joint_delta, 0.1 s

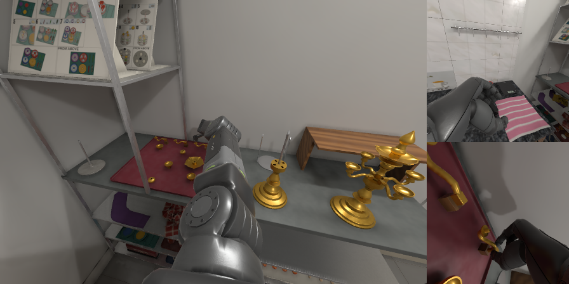R joints 58 88 -105 33 74 -59 46, 30 -907 52, -61 5 -79, -8 -100 0, 0, tips 16 36 124, 17 57 125, 6 44 65, -10 41 58, -22 41 53. L joints 81 113 -57 125 140 -51 13, 301 317 366, 8 -70 -71, -98 10 -20, 40, tips 15 -20 124, 21 -74 125, 4 -74 125, -12 -75 122, -27 -77 109. Torso joints 322. Base. Head -82 32. Camera 11 -92 585, 11 -84 -53, -99 -14 2

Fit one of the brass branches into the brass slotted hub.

R551551556559417452491501t504528487i505471484m500500498r500501499l500501498 L501501499500501500499501t500500500i500500500m500500500r500500500l500499500 B500500500
